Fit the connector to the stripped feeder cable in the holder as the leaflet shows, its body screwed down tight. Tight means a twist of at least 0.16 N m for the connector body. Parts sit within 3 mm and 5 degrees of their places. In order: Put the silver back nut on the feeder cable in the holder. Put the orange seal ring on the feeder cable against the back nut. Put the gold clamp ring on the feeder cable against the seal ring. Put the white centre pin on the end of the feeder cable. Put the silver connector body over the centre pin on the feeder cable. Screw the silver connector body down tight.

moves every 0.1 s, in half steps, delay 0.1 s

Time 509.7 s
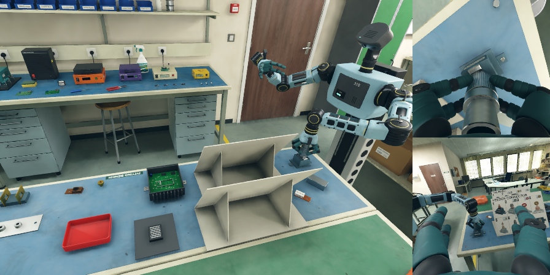C533 R595599572522507403403513479112t519434631i519566631m481566631r481434631e641641648 L633681494500600500595500468021t519519608i519481608m481482608r481518608e700620455

hold
L503498501500506500500t500499500i500504498m500502499r500498499
hold
hold
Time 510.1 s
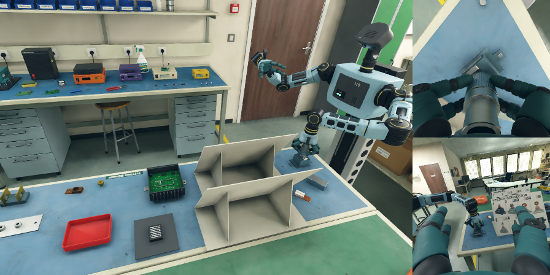C533 R595599572522507403403513479112t519434631i519566631m481566631r481434631e641641648 L633681494500600500590500457022t519519608i519481608m481482608r481519608e699620455

Li500503498m500502499
Lt500499500i500501500m500501500r500499500
L504498500500498500500t500501500i500499500m500499500r500501500
L503498501500492500500t500503500i500497500m500497500r500503500
L503498501500466500500t500505500i500495500m500495500r500505500
L503498501500434500500t500506501i500495501m500494501r500506501
L503498501500400500500t500503501m500495501
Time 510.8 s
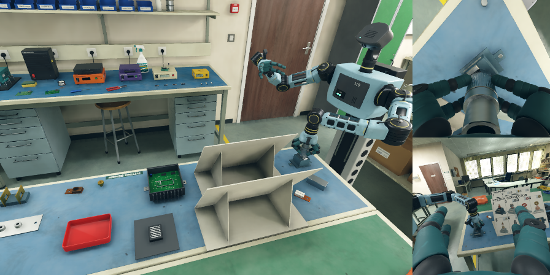C533 R595599572522507403403513479112t519434631i519566631m481566631r481434631e641641648 L633680494500600500594500465029t519523609i519477609m481478609r481522609e699620455

L503500501500376500500m500497501
L502500499500362500500i500499500m500499500r500501500
L502500499500356500500
L502498499500354500500e498500501
